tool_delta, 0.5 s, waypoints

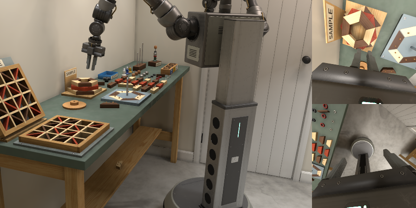R 335 201 2097, 0 100 0, 90 0 43, 110. L -329 348 1677, -18 98 4, 95 19 -23, 18. Base. Camera 505, 1 30 95, 100 -5 0

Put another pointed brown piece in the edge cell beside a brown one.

R500500500 L680436511531500502500 B500500500
